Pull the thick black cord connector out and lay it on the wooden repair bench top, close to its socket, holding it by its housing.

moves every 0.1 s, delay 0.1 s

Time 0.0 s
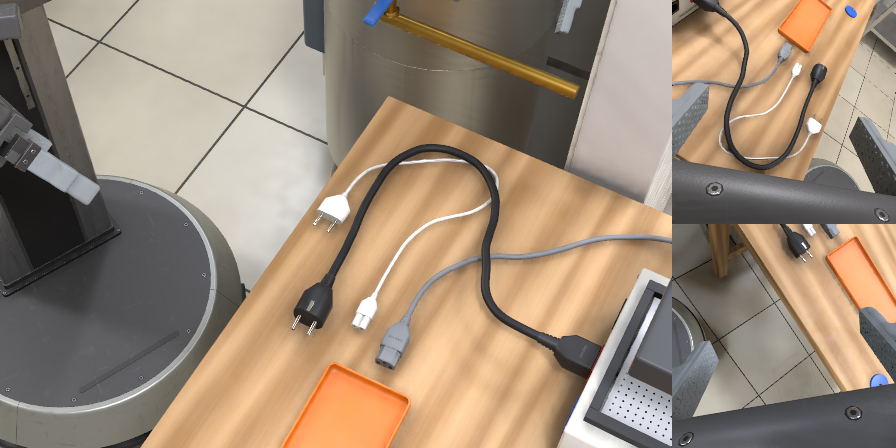C556 R432711404558581501556460427110e354628362 L541715460472555421405475516110e525693565

hold
L499501496501498500500
L498501491502494499495
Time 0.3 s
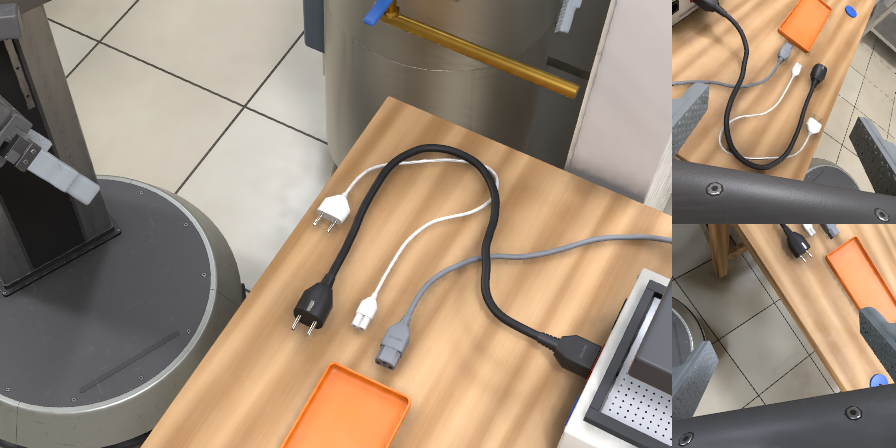C556 R432711404558581501556460427110e354628362 L541715459473555421405475516110e525693565

L497502484503489498500
L495504476504485498492
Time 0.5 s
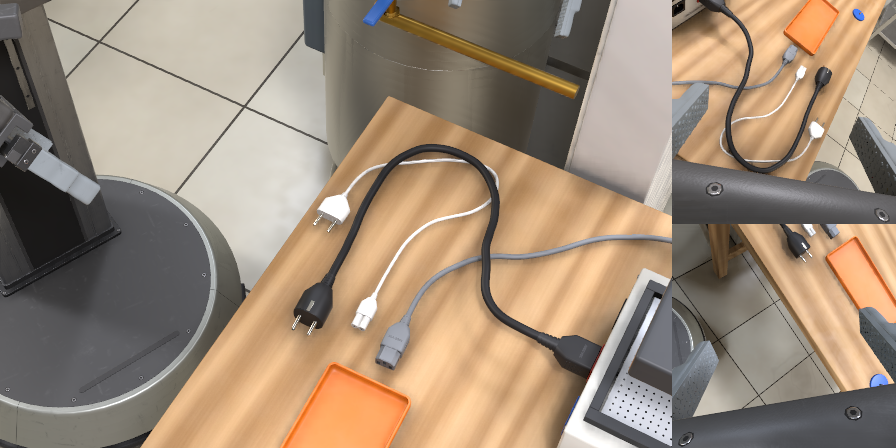C556 R432711404558581501556460427110e354628362 L540716457477557421404475510110e525693565

L495505474504484498500e506493491
L497505476503485498500e508513482
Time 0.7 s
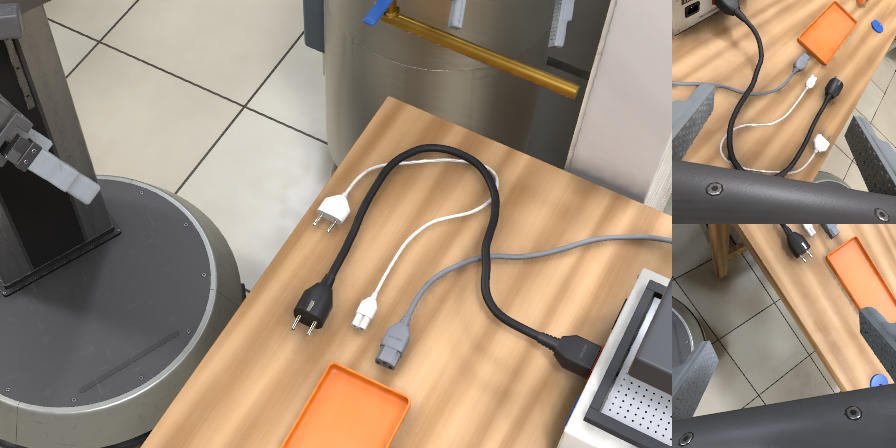C556 R432711404558581501556460427110e354628362 L539717453485559421403476501102e526690564

L498506477503486499496e510528472
L499508475504485499500
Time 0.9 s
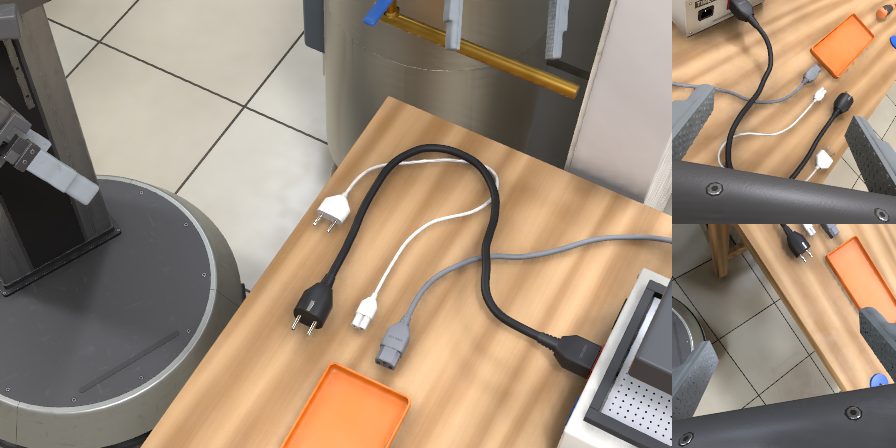C556 R431711404558581501556460427110e354628362 L539718447496561421403478487098e528692561

L498509471505483498496e514523452
L498510467505482497500e515512446
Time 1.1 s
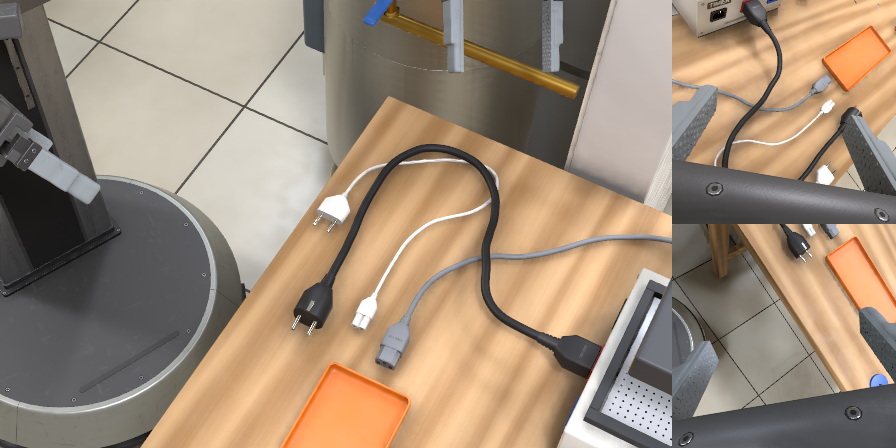C556 R432711404558581501556460427110e354628362 L539720442505564423405479476094e530698553

L499511466505482497495e514502443
L500513465505481497500e512497437
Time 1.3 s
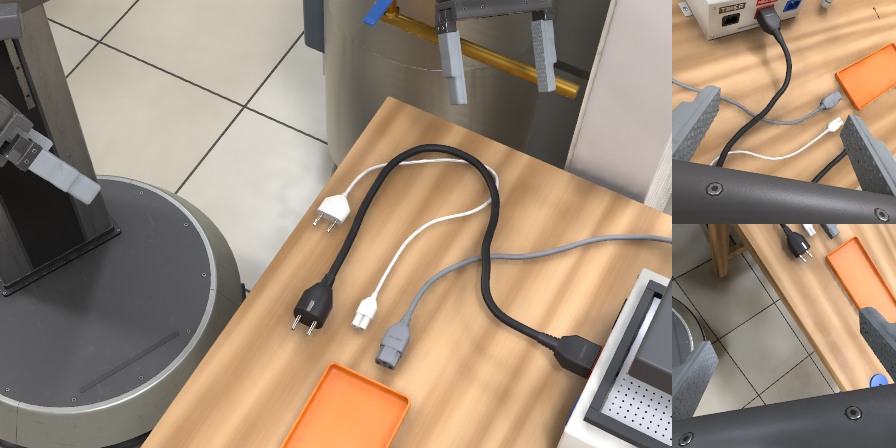C556 R432711404558581501556460427110e354628362 L538722435517566427409482463089e534702542

L502514464505481497495e510491437
L503517462505481498500e506480434
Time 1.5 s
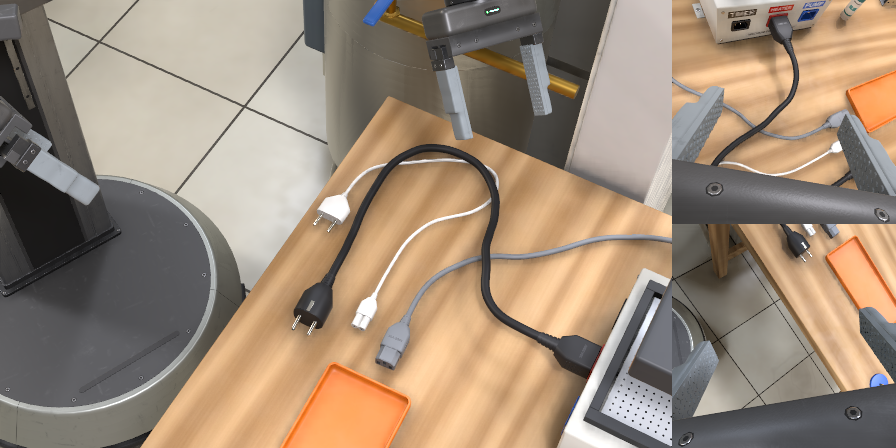C556 R432711404558581501556460427110e354628362 L538725427527568432414485450084e536701530

L505519461505482498494e502471436
L507522459505482497500e497471434
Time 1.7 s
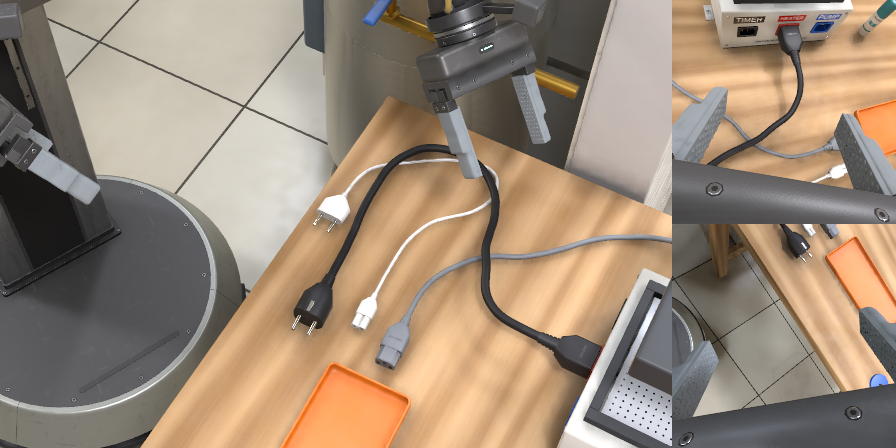C556 R432711404558581501556460427110e354628362 L539729419537570439422488439078e538698516

L510525458505482497494e492478434
L513529459505483498500e486484437
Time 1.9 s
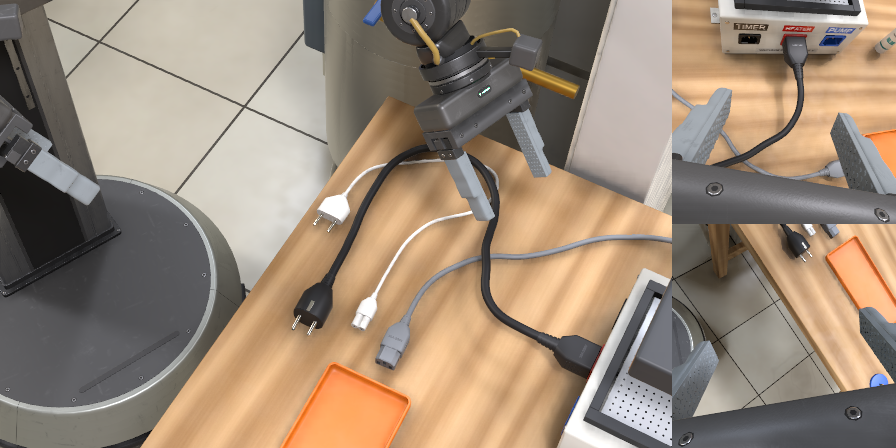C556 R432711404558581501556460427110e354628362 L541733410546571447430492429072e538692503

L516532460505484499496e482486441
L518532466504486499500e481489450
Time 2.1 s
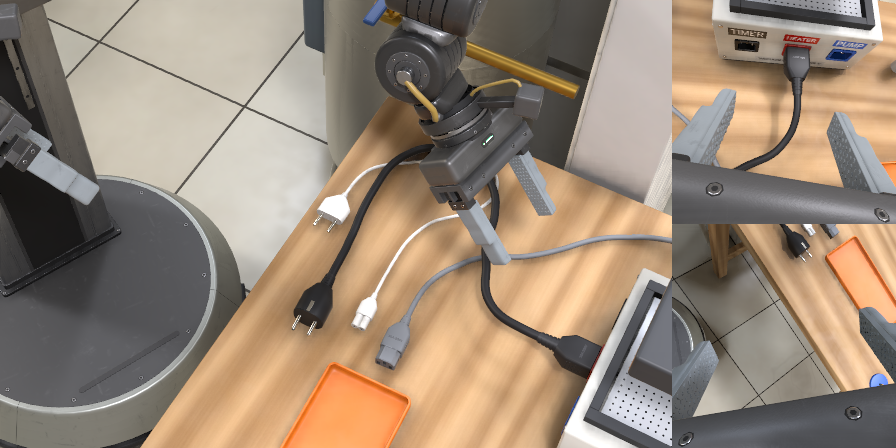C556 R431711404558581501556460427110e354628362 L544739401553572455439496421068e536688490

L518529474503489499500e485496463
L516524484501493499500e490504479
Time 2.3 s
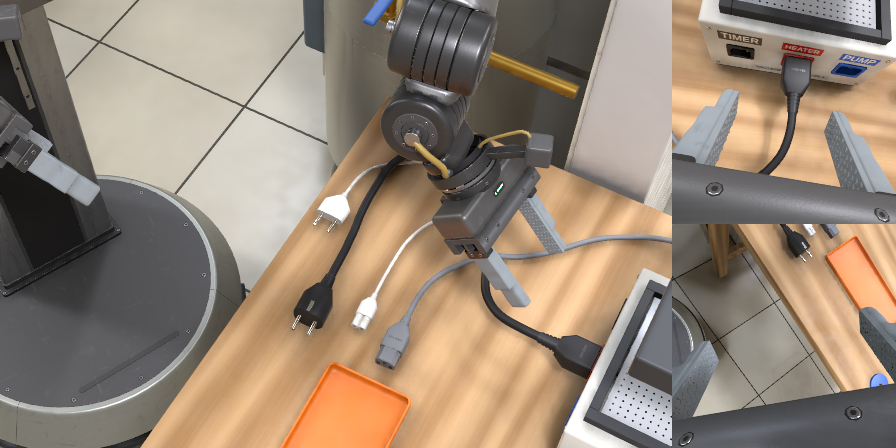C556 R432711404558581501556460427110e354628362 L548745394557573462447499416068e532685478

L513520491501496500500
L508513496501498500500
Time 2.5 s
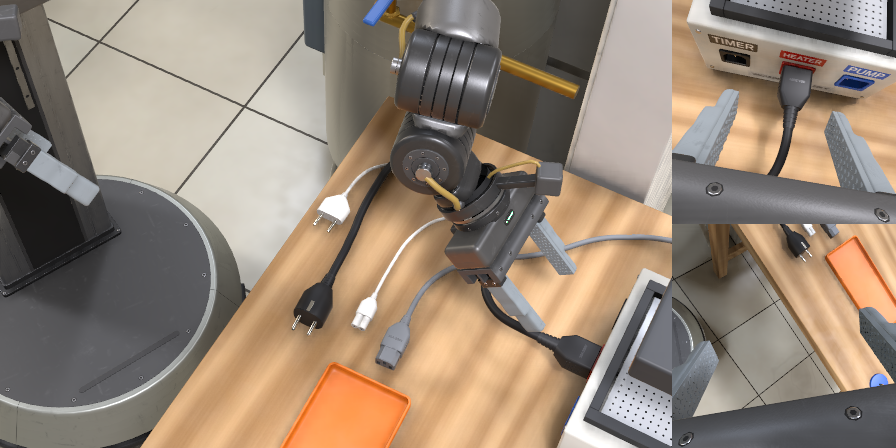C556 R431711404558581501556461427110e354628362 L552750391560572466450500413068e529686473

L502505498500499500497
L499502500500500500497
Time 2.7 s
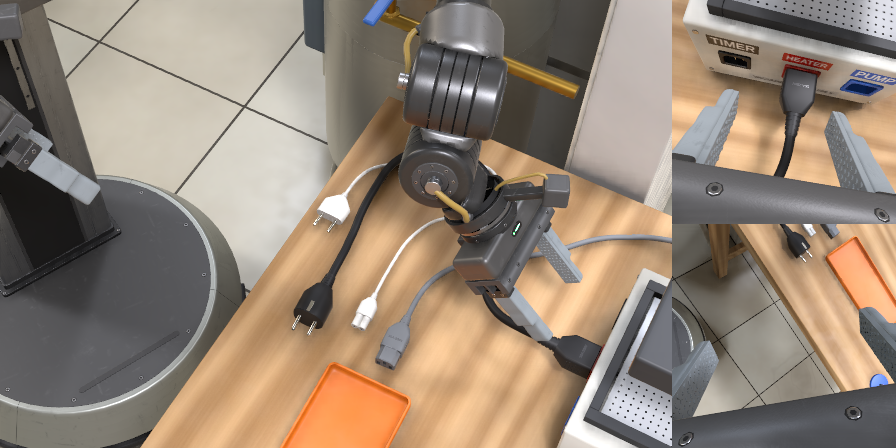C556 R432711404558581501556460427110e354628362 L553752391560573467451501413068e528687471

hold
hold
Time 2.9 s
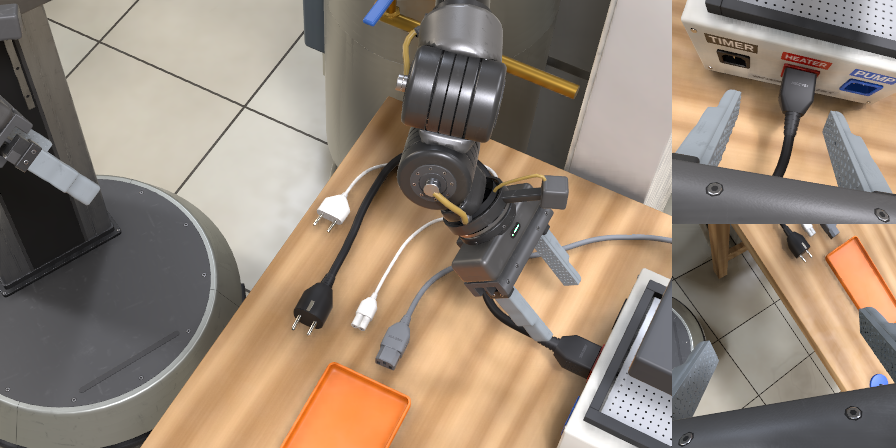C556 R432711404558581501556460427110e354628362 L553752391560573467451501413065e528687471

L500500500
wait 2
L504506495500500500497
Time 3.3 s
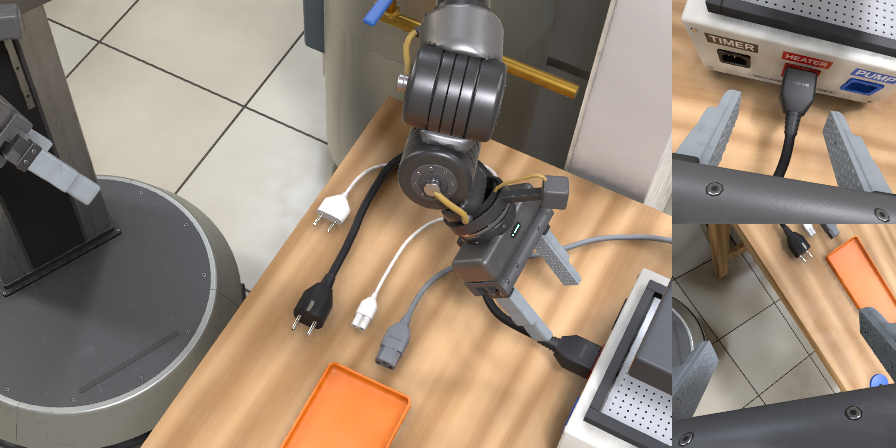C556 R432711404558581501556460427110e354628362 L553752391560573467451500413065e528687471

L508513490
L512519486500500500493
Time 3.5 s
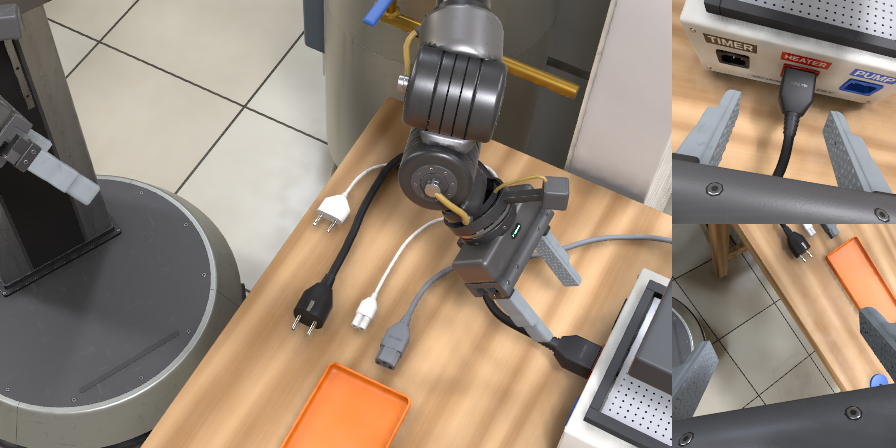C556 R431711404558581501556460427110e354628362 L553753390560573467451500413064e528688471

L513521484499500500492
L513520486
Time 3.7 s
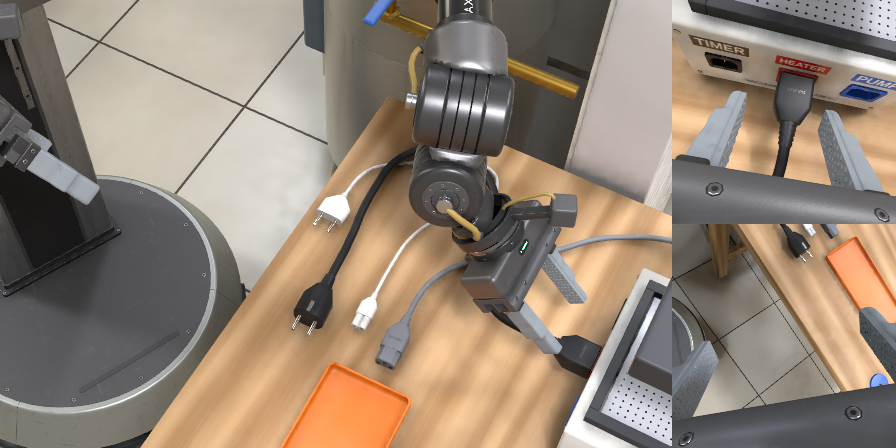C556 R432711404558581501556460427110e354628362 L556757387560573467451501413057e526690469

L511516490
L507510494
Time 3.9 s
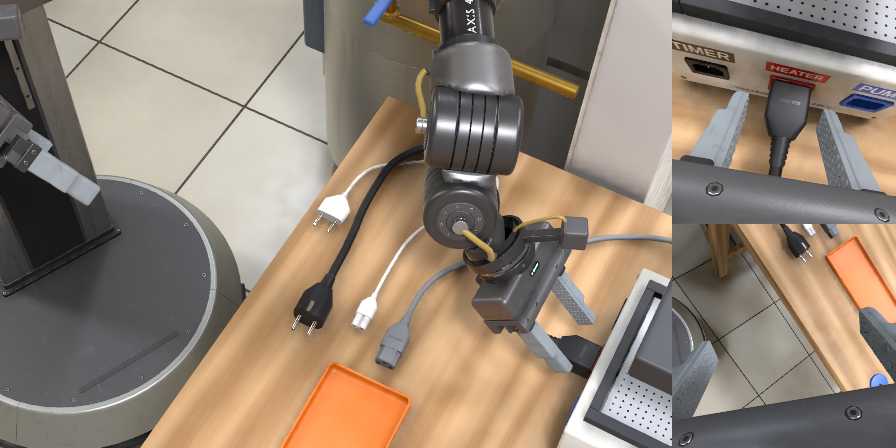C556 R432711404558581501556460427110e354628362 L559761384560573467452500412054e525692467

L505506497
hold
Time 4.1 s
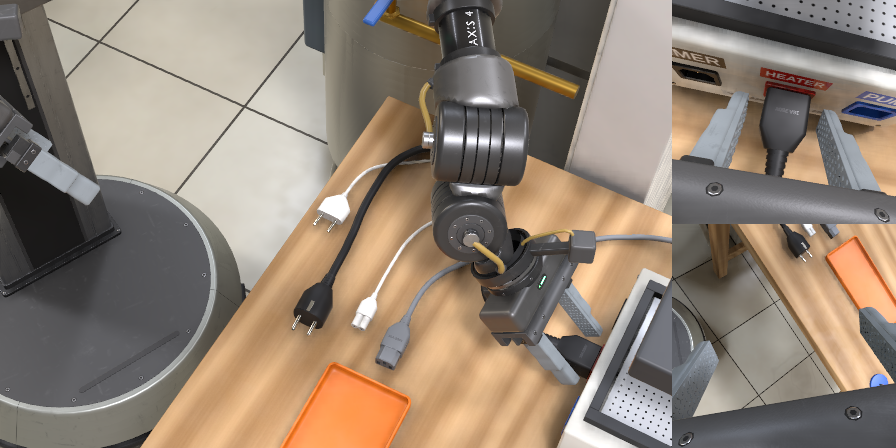C556 R432711404558581501556460427110e354628362 L560763382560573467452500413054e524694466

hold
hold
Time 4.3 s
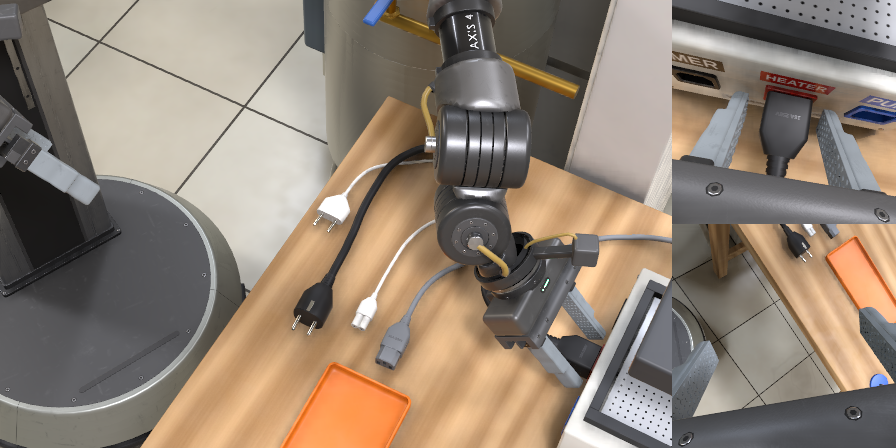C556 R432711404558581501556460427110e354628362 L561764382560573467451500413054e524694465

L500500500500500500460
L500500500500500500460
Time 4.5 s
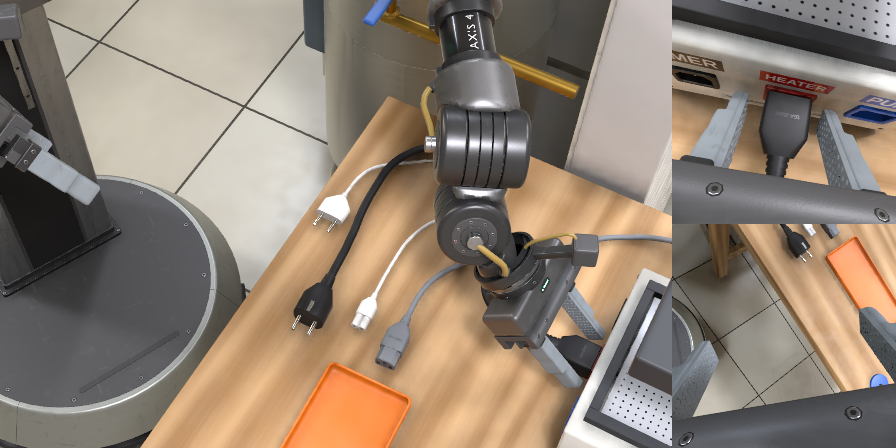C556 R432711404558581501556460427110e354628362 L561764382560573466451500413054e524694465

L500500500500500500460
L500500500500500500462
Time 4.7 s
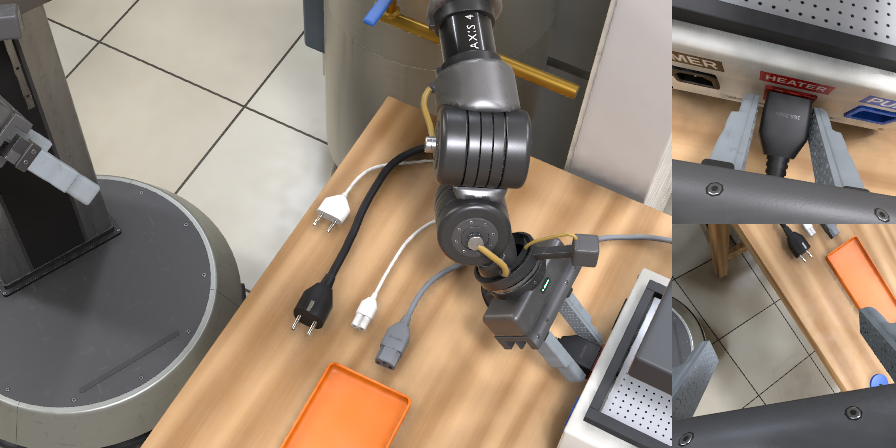C556 R432711404558581501556460427110e354628362 L561764382560573466451500413033e524694465

hold
hold
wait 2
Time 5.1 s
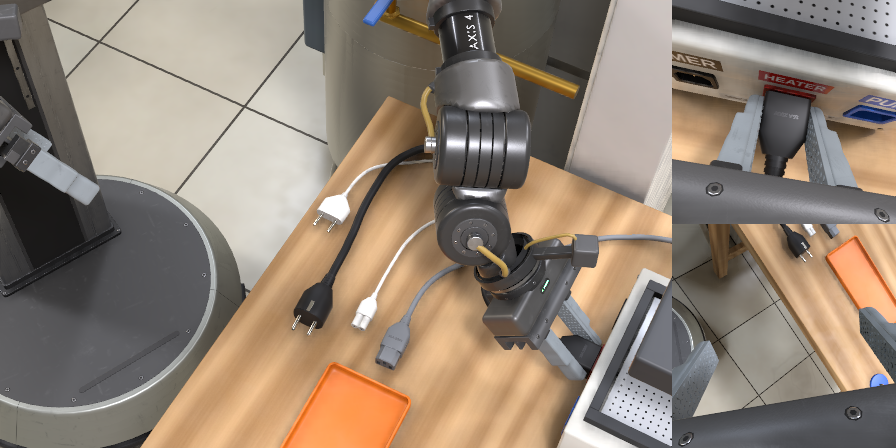C556 R431711404558581501556460427110e354628362 L561764382560573466451500413032e524694465

L497500502501500501500
L494500503
L491500505501500502500
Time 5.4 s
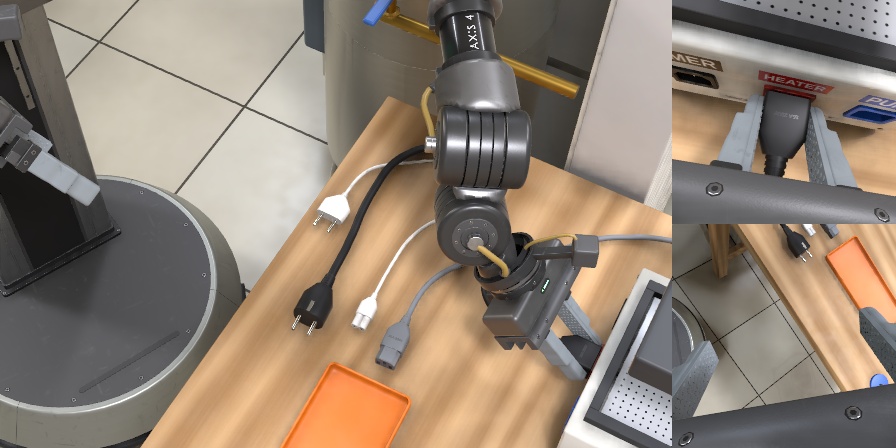C556 R432711404558581501556461427110e354628362 L561764382560573466451500413032e524694465

L489500506
L488500507
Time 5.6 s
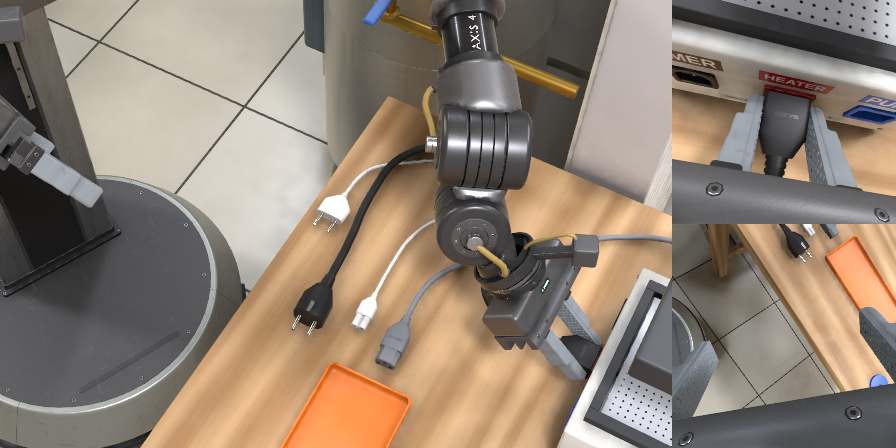C556 R432711404558581501556461427110e354628362 L561764382560573466451500413032e524694466

L486500507
L486500508
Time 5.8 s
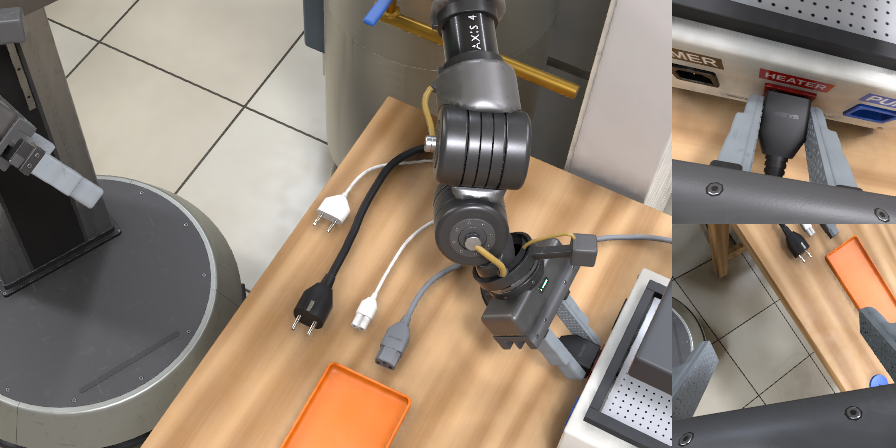C556 R432712403558581501556461427110e354628362 L561764382560572466452500412032e524694466

L485500508
L483500509
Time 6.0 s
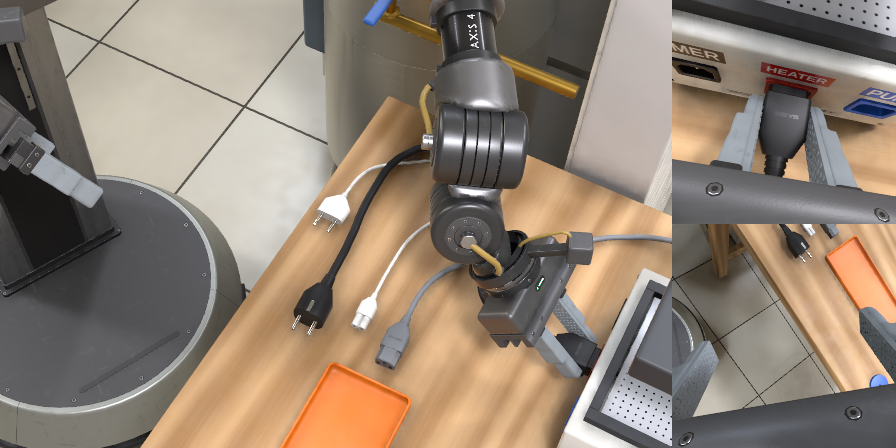C556 R432711404558581501556461427110e354628362 L559764383560573466452500412032e524694466

L484500509501500500500
L488499507500500499500
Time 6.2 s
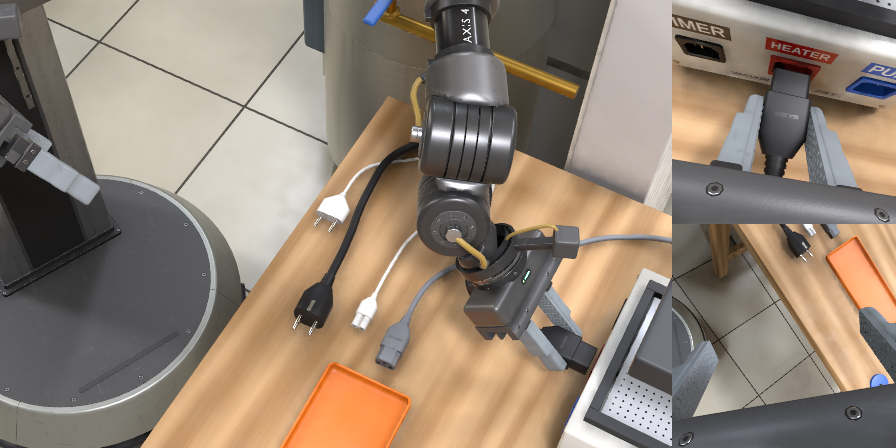C556 R431711404558581501556460427110e354628362 L555764385559573467451500413032e525694467

L490501506
L494500504
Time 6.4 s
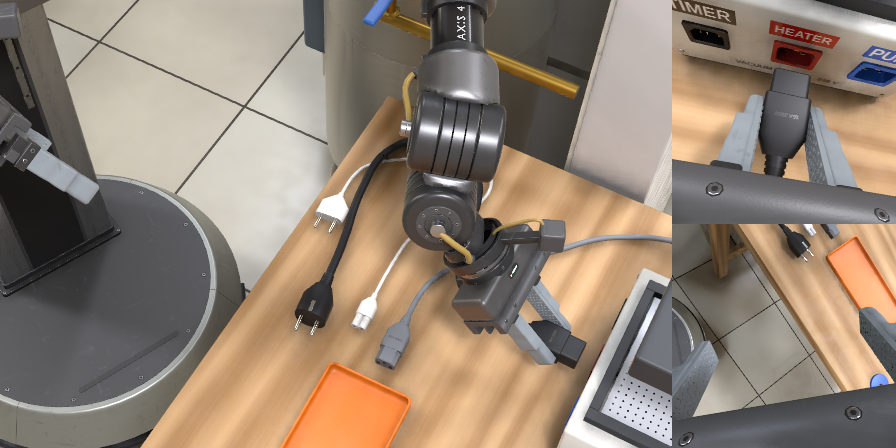C556 R431711404558581501556460427110e354628362 L553764386560573467451500413032e525694468

L497499502
hold
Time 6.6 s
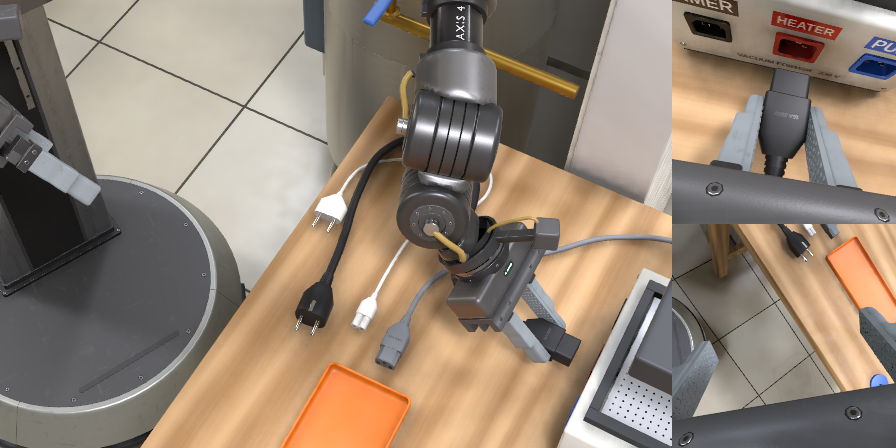C556 R432711404558581501556461427110e354628362 L552764387560573467451500413032e526695469

hold
hold
hold
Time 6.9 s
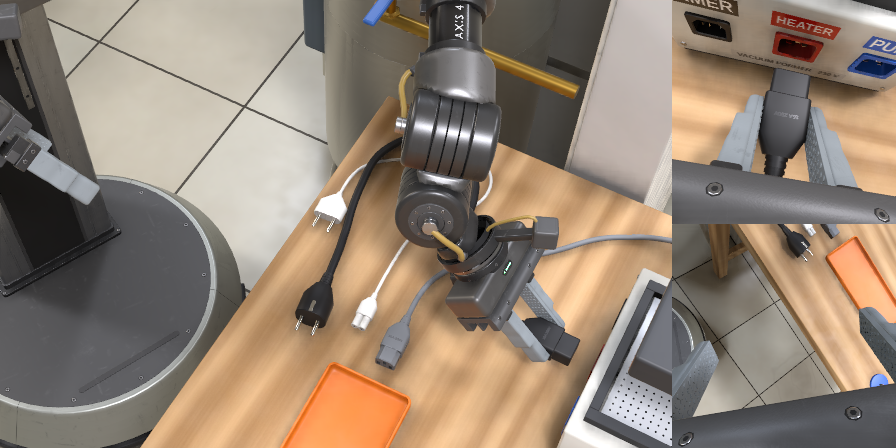C556 R431711404558581501556460427110e354628362 L552764387560573467451500413032e526695469

hold
L498505501
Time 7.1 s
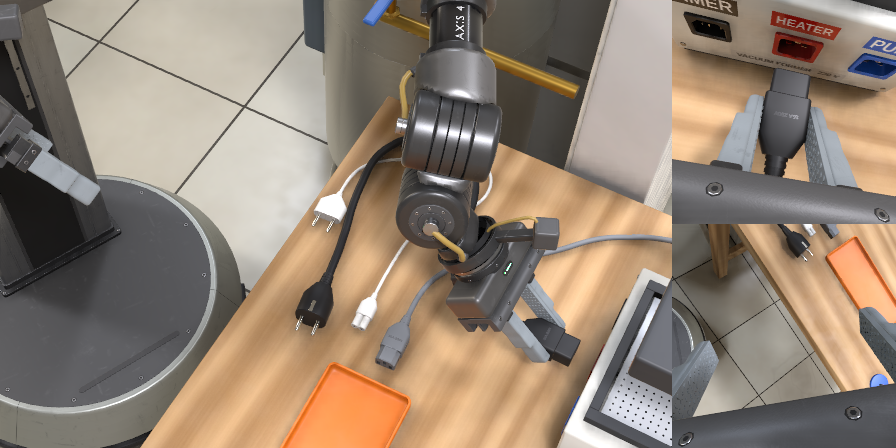C556 R432711404558581501556461427110e354628362 L552764387560573467451500413032e526695469

L498511501
L498517501
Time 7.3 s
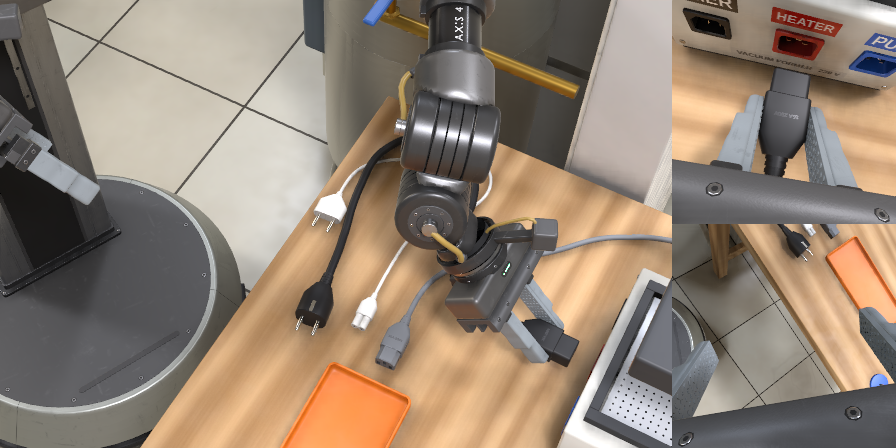C556 R432711404558581501556460427110e354628362 L552765387560573467451500413032e525695469

L499518501
L499516501
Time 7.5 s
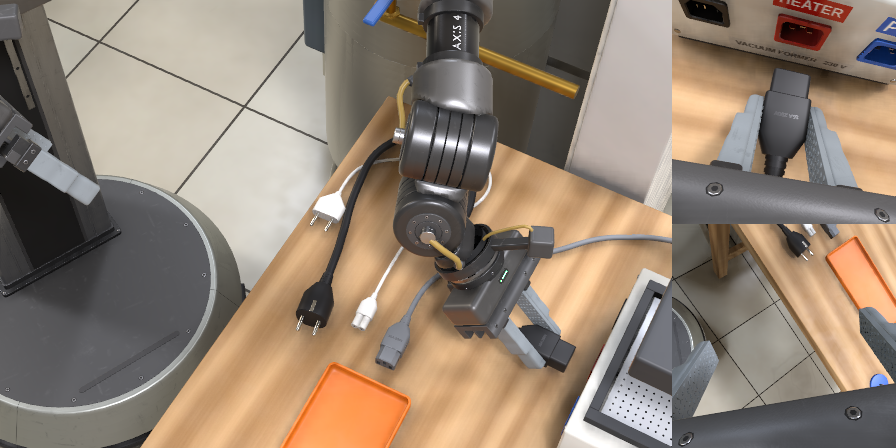C556 R432711404558581501556460427110e354628362 L551769387560573467451500413032e525697468

L499511500
L499507500
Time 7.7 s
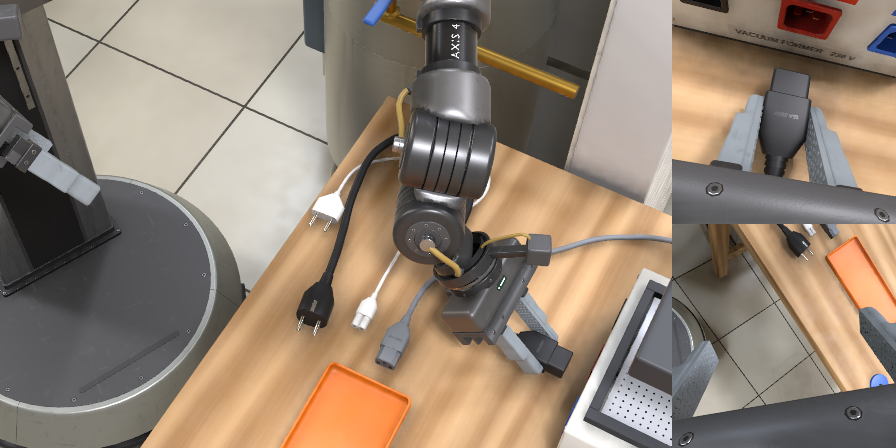C556 R432711404558581501556461427110e354628362 L551773387560573467451500413032e525699468

L499504500
L500502500
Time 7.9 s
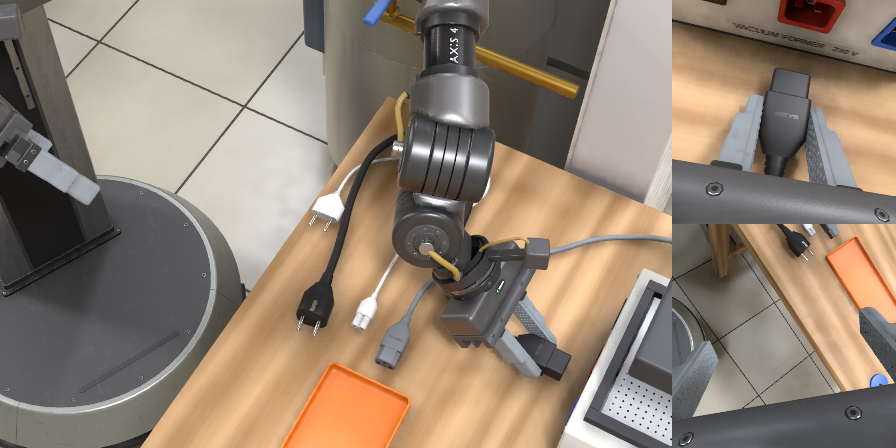C556 R432711404558581501556460427110e354628362 L551774387560573467451500413032e524700468

hold
hold
L500500501500500500529
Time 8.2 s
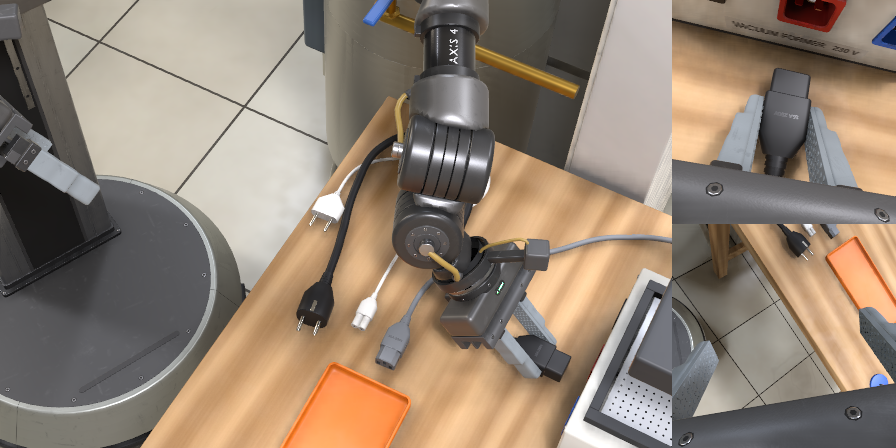C556 R432711404558581501556460427110e354628362 L551774387560573467451500413032e524700468

hold
hold
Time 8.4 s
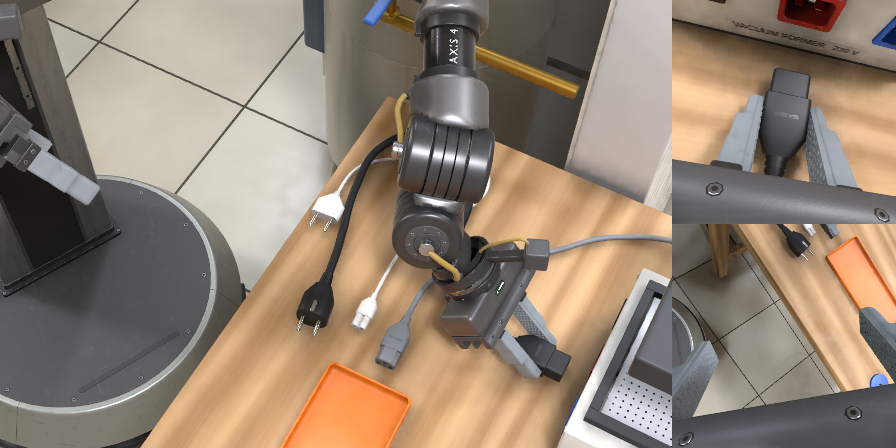C556 R432711404558581501556460427110e354628362 L551774387560573467451500413032e524700468

hold
L499498500500500500504
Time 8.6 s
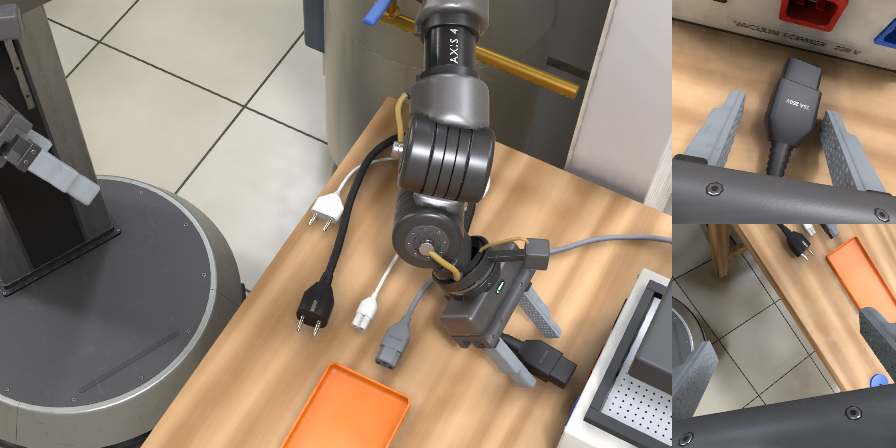C556 R432711404558581501556460427110e354628362 L551774388560573467451500413061e524700468

L496492502
L492483504500500500509
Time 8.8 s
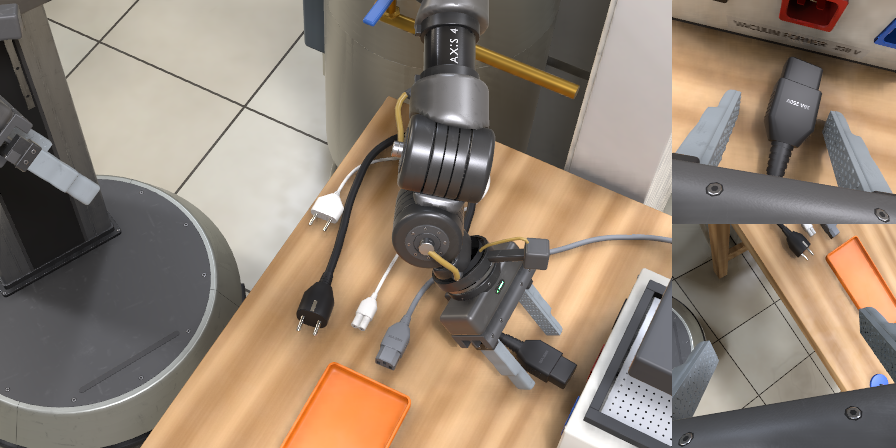C556 R432711404558581501556460427110e354628362 L551774388560573467451500413065e524700468

L488469507
L485459509500500500509
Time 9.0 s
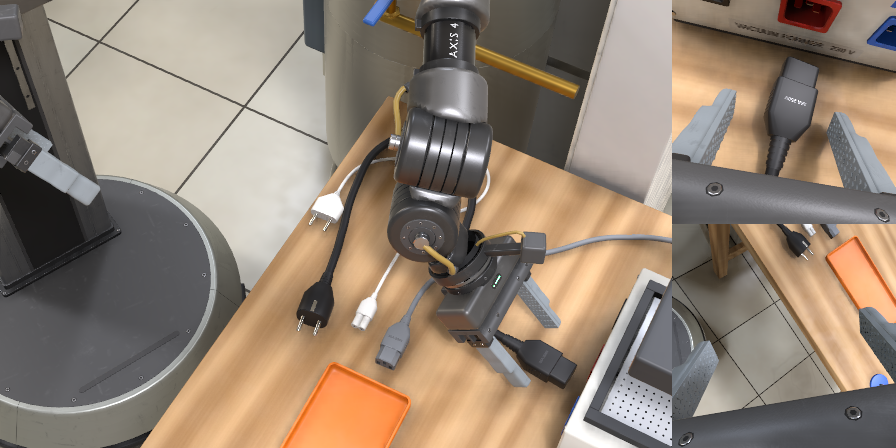C556 R432711404558581501556461427110e354628362 L550771388560573467451500413074e525699469

L485453509e504473499
L485454508500499500505e502463494
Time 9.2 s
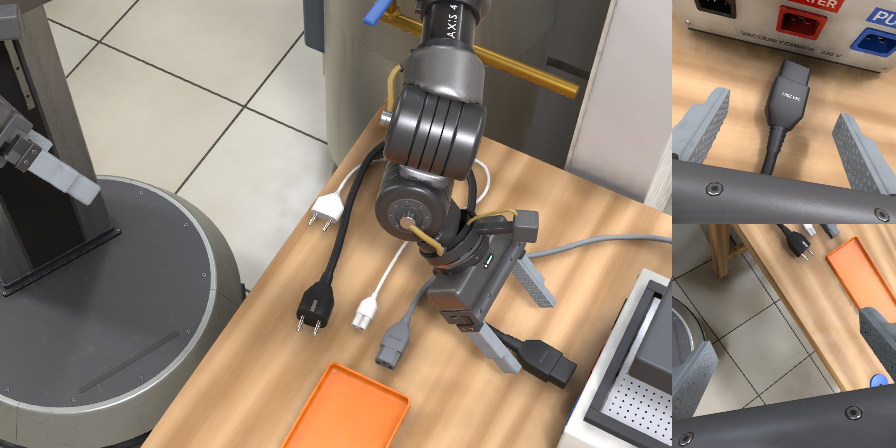C556 R432711404558581501556461427110e354628362 L547763390560573466451500413083e526695470

L489461506e500462493
L492472504e497468494
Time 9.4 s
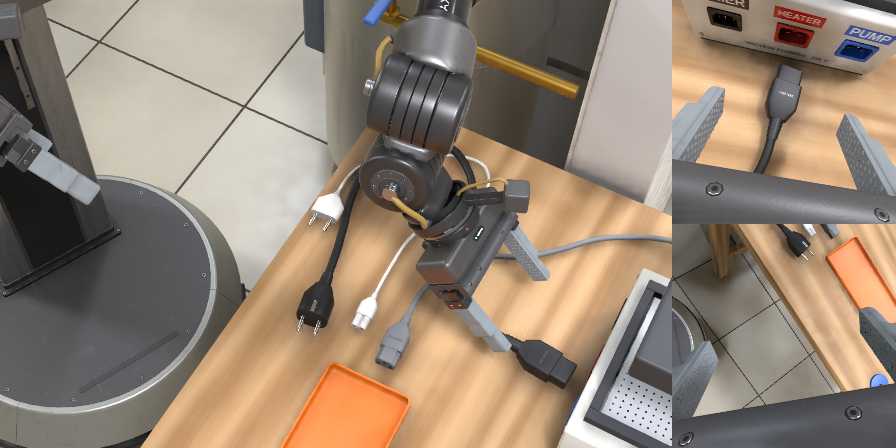C556 R432711404558581501556460427110e354628362 L543753392560573466451499413088e527688469

L496485503e499482496
Le499492498
